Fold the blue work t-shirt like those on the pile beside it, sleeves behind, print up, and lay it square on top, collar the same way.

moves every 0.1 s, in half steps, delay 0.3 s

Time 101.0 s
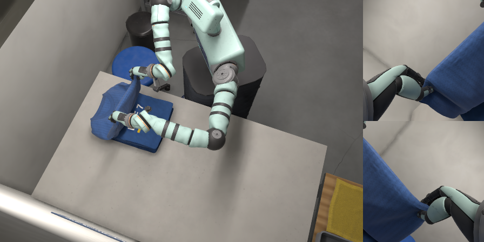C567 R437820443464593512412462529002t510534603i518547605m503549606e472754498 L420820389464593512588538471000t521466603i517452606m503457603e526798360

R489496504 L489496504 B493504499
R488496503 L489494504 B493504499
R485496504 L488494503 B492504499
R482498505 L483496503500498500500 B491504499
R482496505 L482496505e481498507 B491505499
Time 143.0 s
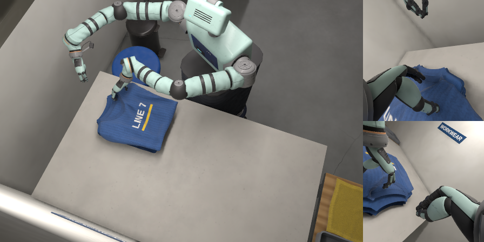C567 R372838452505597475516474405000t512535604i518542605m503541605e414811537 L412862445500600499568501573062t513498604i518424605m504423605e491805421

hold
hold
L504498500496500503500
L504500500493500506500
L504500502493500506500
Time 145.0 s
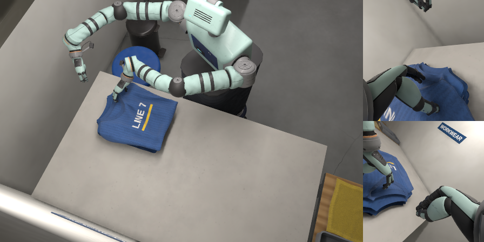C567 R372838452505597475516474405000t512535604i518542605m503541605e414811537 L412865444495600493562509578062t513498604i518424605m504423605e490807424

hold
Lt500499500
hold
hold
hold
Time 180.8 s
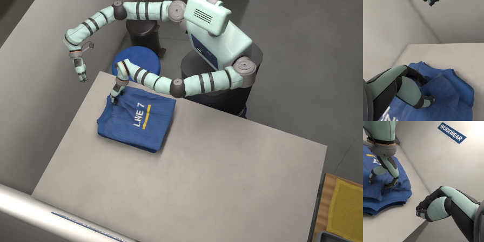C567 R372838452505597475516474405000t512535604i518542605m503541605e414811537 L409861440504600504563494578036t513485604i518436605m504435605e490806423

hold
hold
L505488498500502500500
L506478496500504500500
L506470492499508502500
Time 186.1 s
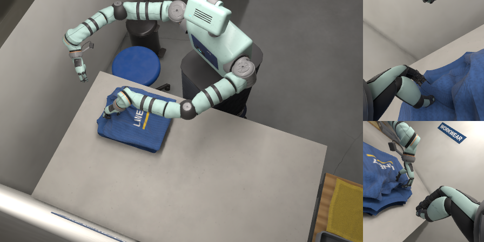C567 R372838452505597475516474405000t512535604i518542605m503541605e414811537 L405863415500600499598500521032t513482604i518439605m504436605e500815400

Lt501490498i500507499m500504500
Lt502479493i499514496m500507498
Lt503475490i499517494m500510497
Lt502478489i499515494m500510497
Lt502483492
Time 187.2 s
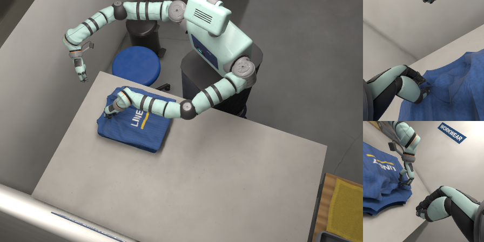C567 R372838452505597475516474405000t512535604i518542605m503541605e414811537 L405863415500600499598500521000t514463601i518451604m504450603e500815400

hold
Li499520491m501508497
Lt506477487i501521490m501509497
hold
Lt504476486i498521489
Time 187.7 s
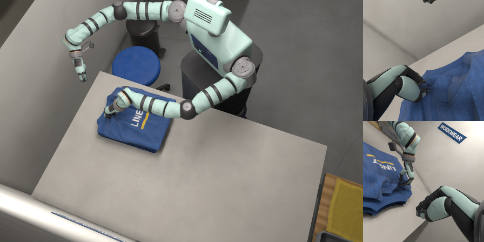C567 R372838452505597475516474405000t512535604i518542605m503541605e414811537 L405863415500600499598500521000t511462601i516451605m503451604e500815400

Lm501509496
Li498522489
L504494500
L504490500
L504484497501500503500
L504480497500500504500m500510495e502488496
L504480495500500504500
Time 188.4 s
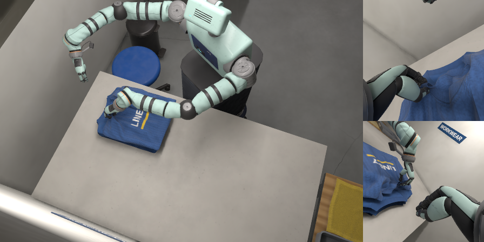C567 R372838452505597475516474405000t512535604i518542605m503541605e414811537 L405862415500600499598500521000t513462602i519452605m504451604e500815400

L504480491499502506500
L501484489500502509500t504475486
L499488488499504511500
L498490486497506512500
L499492484498506514500
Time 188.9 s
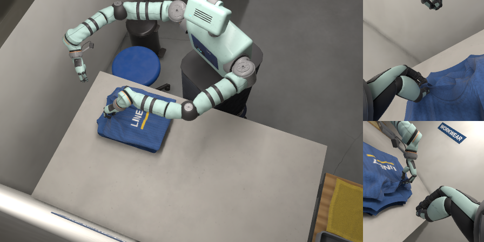C567 R372838452505597475516474405000t512535604i518542605m503541605e414811537 L405858413495600499598505520000t513462602i519452605m503452604e502813397

L499494484498506514500t504475485i497522489
L498494486499504513500
L499496488499504511500
L500498491498504508500
L500496496
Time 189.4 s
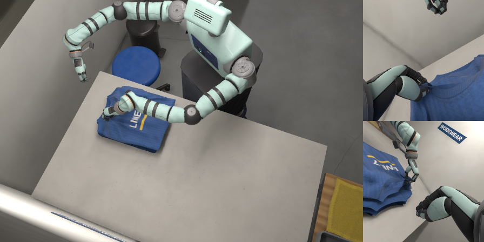C567 R372837452505597475516474405000t512535604i518542605m503541605e414811537 L403857409483598498597517515000t513462602i518452605m502452604e505815393

hold
hold
L504498500
hold
hold
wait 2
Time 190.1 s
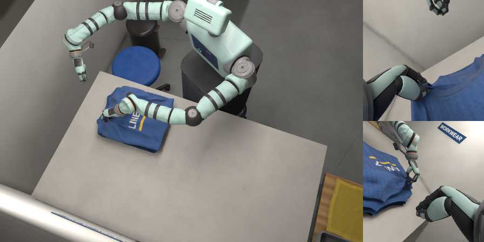C567 R372838452505597475516474405000t512535604i518542605m503541605e414811537 L402857407479598497597521513000t512462602i518452605m502452604e506816393

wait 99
L504494500499502502500
L503492499500502504500
L503492499500504509500
L505494498499506511500
L504494497499506513500
L504494497498506514500
L504494497499508515500
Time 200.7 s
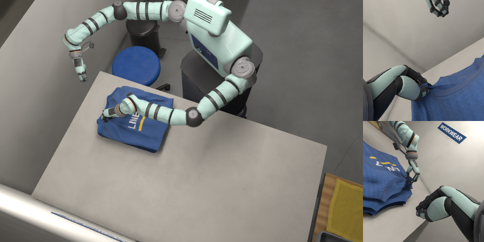C567 R372838452505597475516474405000t512535604i518542605m503541605e414811537 L402856407475597498596525511000t512462602i518452605m502452604e508817391

L504496497499508515500
L505498498499508515500
L507500499499508515500
L507502499499508515500
L508506497501508516500
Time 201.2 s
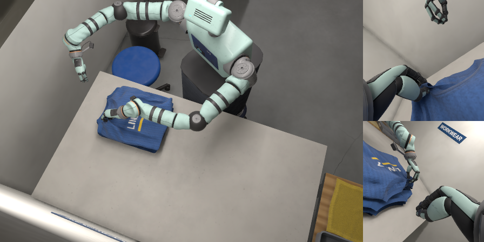C567 R372837452505597475516474405000t512535604i518542605m503541605e414811537 L401856406462593498593538504000t512462602i518452605m502452604e512821387

L511508496500506513500
L512508497499506511500
L510506498500504509500
L507504499501502507500
hold
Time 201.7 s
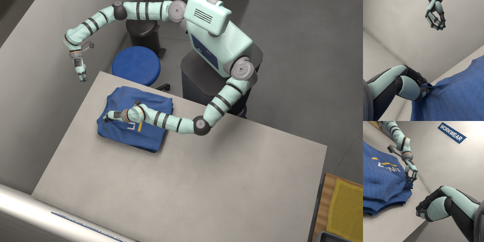C567 R372838452505597475516474405000t512535604i518542605m503541605e414811537 L403857406451587501587549498000t512462602i518452605m502452604e517827385

hold
hold
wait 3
L500496500t504479488i498520490m501508496
L497492501t502491496i499511495m501504498
L496492500t501510502i499496500m501494501
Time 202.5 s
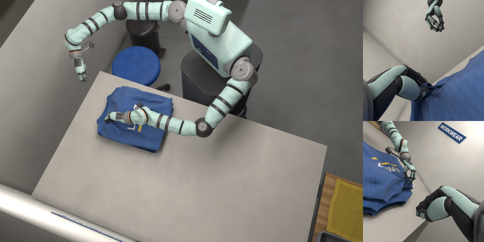C567 R372838452505597475516474405000t512535604i518542605m503541605e414811537 L403859406447585502585553497000t512462602i518452605m502452604e518830385

L496492500t500510503i499498500m501497501
L497492501t500517503i499491500m501492501
L497492501t500510501i500496500m500498500
L497492501t500509500i500493500m500494500
L497492501t500501500i500499500m500499500
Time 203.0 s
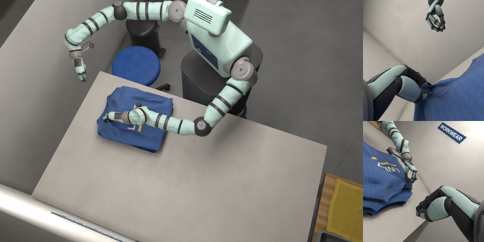C567 R372838452505597475516474405000t512535604i518542605m503541605e414811537 L401857405447585502585553497010t513471604i517449605m503448605e516828386

L497492501t500505500i500494500m500494500
L497492501t500502500i500498500m500498500
L497492501t500507500i500493500m500492500
L497492501t500502500i500499500m500498500
L497492501t500506500i500494500m500494500
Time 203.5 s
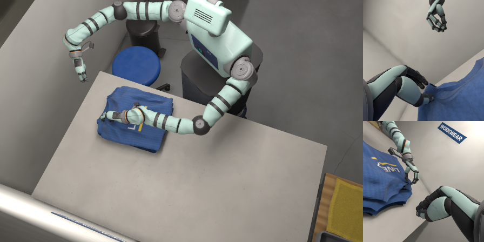C567 R372838452505597475516474405000t512535604i518542605m503541605e414811537 L399856406447585502585553497026t513480605i518441605m503441605e514827387

L497494501t500510500i500490500m500490500
Lt500511500i500489500m500489500
L504496502i500492500
L504496502
hold
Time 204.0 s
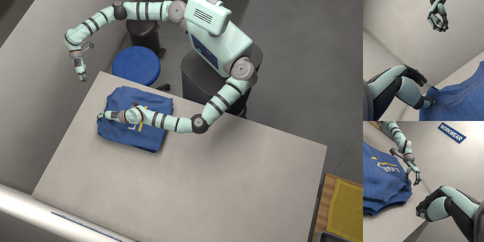C567 R372838452505597475516474405000t512535604i518542605m503541605e414811537 L398855406447585502585553497047t512490605i518431605m503430605e513825387

hold
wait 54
L506490501499500497500
L506482501501498494500
L505474503500496491500
L507470503500494487500e488458503
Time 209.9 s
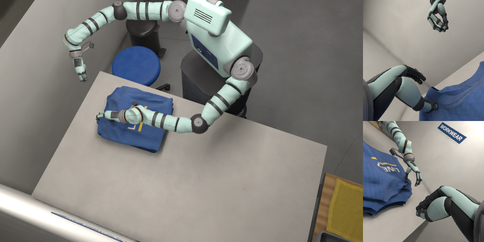C567 R372838452505597475516474405000t512535604i518542605m503541605e414811537 L398855406448585502585552497054t512494605i518427605m503427605e513825387

L508468506499492484500e484454506
L507470508500490482500
L506476510500490480500
L505480509500490480500
L506482512502488481500
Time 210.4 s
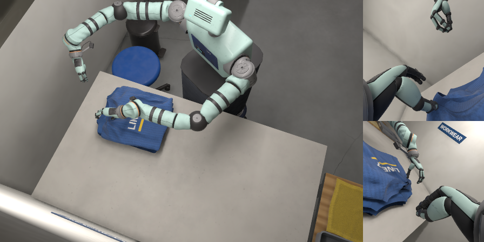C567 R372838452505597475516474405000t512535604i518542605m503541605e414811537 L399848407459591499591541502054t512494605i518427605m503427605e510815388

L505482513501488483500
L506484512501488483500
L507488514502488481500
L507488514501486483500
L508488517503486484500
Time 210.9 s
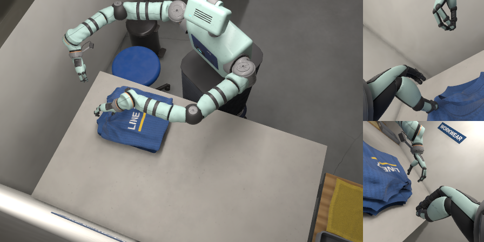C567 R372838452505597475516474405000t512535604i518542605m503541605e414811537 L400845410476597497596524513054t512494605i518427605m503427605e505807393

L508490517503486484500
L508492517503486484500
L508494517504488486500
L507492514503490488500
L506494510502492492500
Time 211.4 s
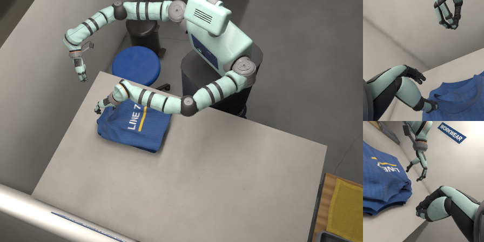C567 R372838452505597475516474405000t512535604i518542605m503541605e414811537 L401843414493600498596507526054t512494605i518427605m503427605e500803401

L506496507503494495500
L505496504501496498500
hold
hold
L503498493499504502500t500497500i500503500m500503500
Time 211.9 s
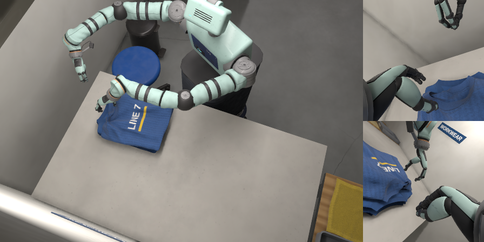C567 R372838452505597475516474405000t512535604i518542605m503541605e414811537 L402842417500600500594500533054t512494605i518427605m503427605e497801405

L501500487498510504500t500495500i500505500m500505500
L500502480499514506500t500495500m500505500
L499504475498518508500t500495500i500505500m500505500
L498510472498520508500t500496500i500503500m500501500
L498512472498520508500t501486498i500509499m500505499
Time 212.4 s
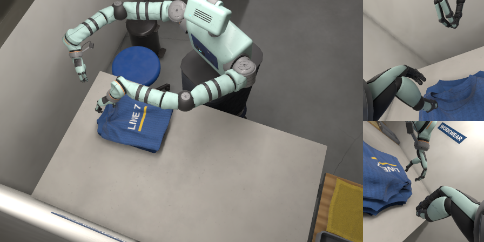C567 R372838452505597475516474405000t512535604i518542605m503541605e414811537 L401843414497600499596503527047t513490605i518431605m503431605e498802403

L501516478498518508500t500499500i500501500m500501500
L501520487498514508500m500501500
L502524492501512507500
L503528495502508505500
L504530497500506504500
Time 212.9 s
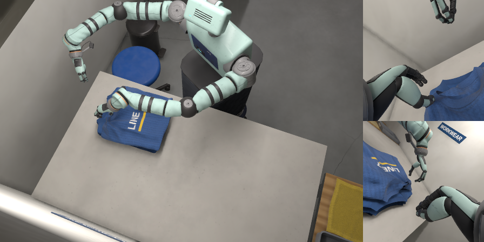C567 R372838452505597475516474405000t512535604i518542605m503541605e414811537 L400848408490599499599510510036t513484604i518436605m503434605e501808399

L504528500498504504500
L504520500499502502500
L506514501
L506506501
L504500500
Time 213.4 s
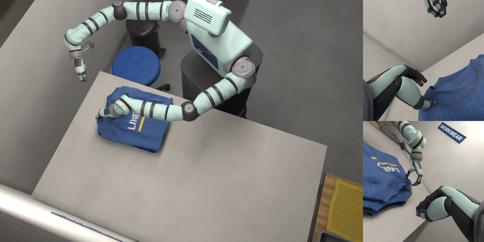C567 R372838452505597475516474405000t512535604i518542605m503541605e414811537 L399856407487599499599513505039t512487605i518435605m503434605e502814398

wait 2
Lt500497500i500503500m500503500
Lt500496500m500501500
Lt501486498i500509499m500504499
Lt500497500i500502500m500501500
Lt501490498i500507499m500505499
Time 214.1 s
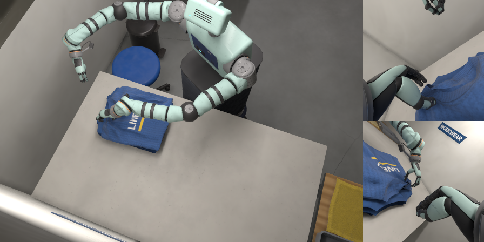C567 R372838452505597475516474405000t512535604i518542605m503541605e414811537 L399857407487599499599513505036t513485605i518437605m503436605e502815398

Lt500502501i500501501m500501501
Lt500499500i500502500
Lt500491498i500507499m500503500
Lt500499500i500502500m500503500
Lt500503501i500499500
Lt500497499i500503499m500503499
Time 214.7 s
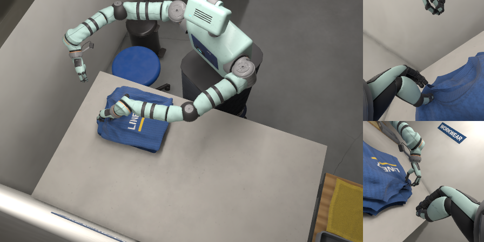C567 R372838452505597475516474405000t512535604i518542605m503541605e414811537 L399857407487599499599513505024t513478604i518443605m503439605e502815398

Lt502482494i499513496m500507498
Lt503469486i499521492m500510496
Lt499505502i500497502m500500501
Lt499508503i501496502m500498502
Lt500497499i500504499m500501501
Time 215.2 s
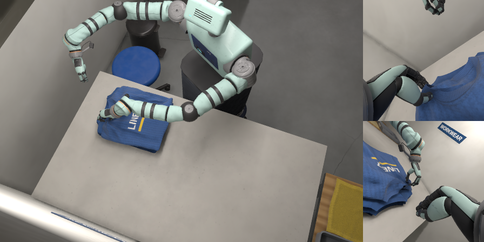C567 R372838452505597475516474405000t512535604i518542605m503541605e414811537 L399857407487599499599513505004t514466601i517452603m503446604e502815398

Lt502481491i500514494m500508497
Lt504473486i499519491m500511495
hold
Lt503478488
Lt503478488i498516492m501506498
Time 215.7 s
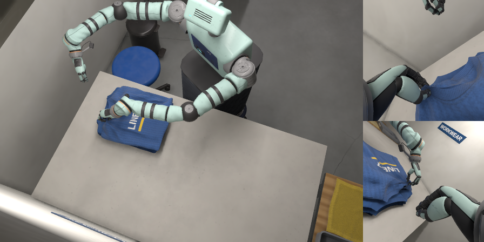C567 R372838452505597475516474405000t512535604i518542605m503541605e414811537 L399857407487599499599513505000t513464601i518454603m503450603e502815398

Lt503478488i498517492m501507498
Li498518492
Lt504478487i499519491m500507497
Lt504477487i500519491
Lm500507497
Li499519491
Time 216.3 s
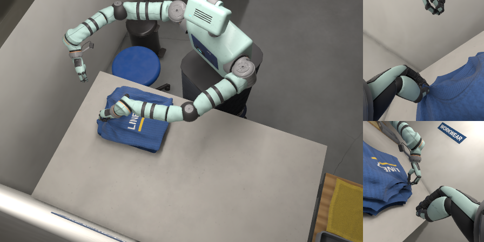C567 R372838452505597475516474405000t512535604i518542605m503541605e414811537 L399857407487599499599513504000t513462601i517454604m504453603e502815398

Lt504476486i499520490
L506496501500500504500i499520490m501507497
L509496500501500507500t504475486
L512498499500500509500m501508497e512500484
L515498501499498513500m501508496
L515498501499498515500t504475485i499521489
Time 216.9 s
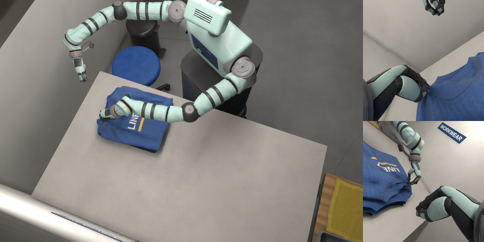C567 R372838452505597475516474405000t512535604i518542605m503541605e414811537 L400857407484599500599516505000t513462602i517454604m503454604e503815396

L517500501499500515500
L517502501499500517500m500509496
L517502501500498518500
L517504501500498518500t504474485
L517504501499498517500
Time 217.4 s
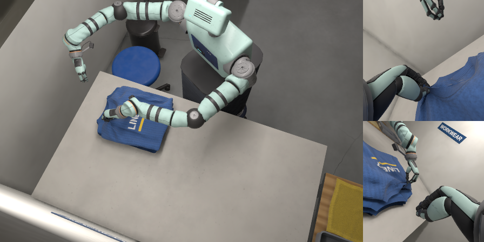C567 R372837452505597475516474405000t512535604i518542605m503541605e414811537 L403858407471596498595529505000t513462602i517454605m504454604e509817389

L515506501499498515500
L514508502499500515500i499522489m501509495
L514510502499500515500
L513508500499498513500
L510506498498498508500t504473484
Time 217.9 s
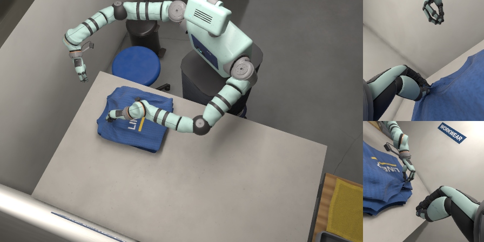C567 R372838452505597475516474405000t512535604i518542605m503541605e414811537 L406860407456590497590544506000t513462602i517454605m503454604e516826385

L506504501499500506500
Le502502501
L504498500
hold
hold
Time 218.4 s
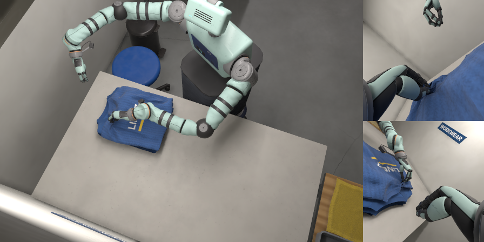C567 R372837452505597475516474405000t512535604i518542605m503541605e414811537 L407862407450586496586550506000t513462603i517455605m503454604e519832384

hold
L500498500
L498498499
L496496498
L494496499
L491496500502498501500
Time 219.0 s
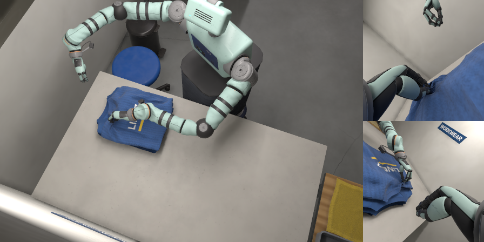C567 R372838452505597475516474405000t512535604i518542605m503541605e414811537 L406862407450586496586550506000t513462603i517455605m503454604e519831385

L489498499
L487498499500500500500
L487498499
L489498499
L489498499500500500500
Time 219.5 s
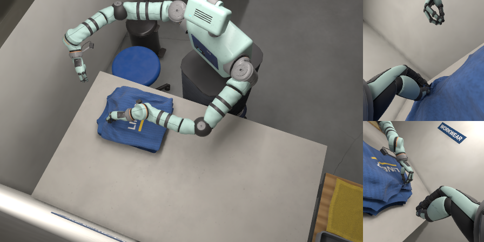C567 R372838452505597475516474405000t512535604i518542605m503541605e414811537 L403862407450586496586550507000t513462603i517455605m503454604e516831387

L489498499501500498500
L488498501
L488500501501500498500i499522488
L489500499
L491500500499500497500
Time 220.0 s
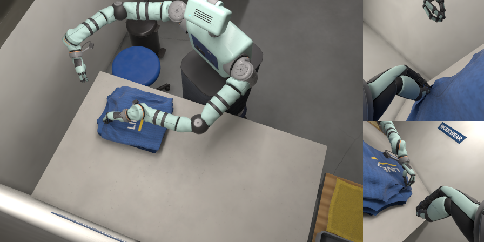C567 R372837452505597475516474405000t512535604i518542605m503541605e414811537 L399863407451587497587549507000t513462603i517455605m503454604e512829390

L493500501
L495498502
L497498501501500498500
hold
hold
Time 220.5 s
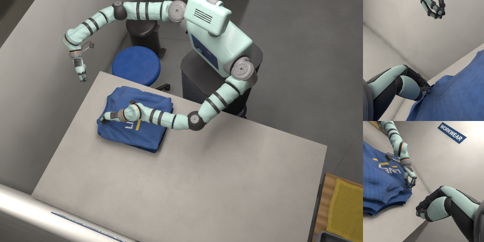C567 R372838452505597475516474405000t512535604i518542605m503541605e414811537 L396863407453588496588547507000t513462603i517455605m503454604e509827392

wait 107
L502496501
L498494499t504477487i499519490m501508496
L496494500t502489495i499510495m500503498
L496492500t500509501i500494500m500494501
L498492499t500508502i501496500m500497501
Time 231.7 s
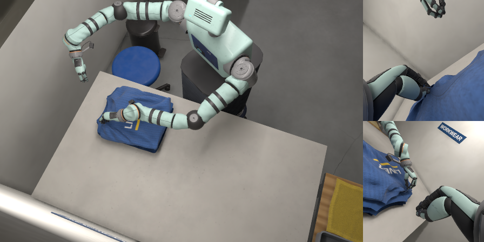C567 R372837452505597475516474405000t512535604i518542605m503541605e414811537 L395864407454588497588547507000t513462603i517455605m503454604e508826393

L498494499t500515502i501491500m500491501
L497494501t500510501i501496500m500497500
L499492502t500510500i500492500m500493500
L500494500t500502500i500498500m500498500
L500494500t500505500i500494500m500493500
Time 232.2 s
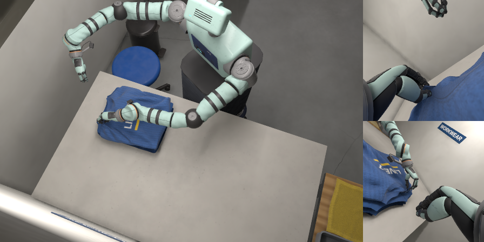C567 R372838452505597475516474405000t512535604i518542605m503541605e414811537 L393863407453588497588547507012t513473604i518448605m504448605e506825395

L499494502t500509500i500490500m500490500
hold
L503496499
hold
hold
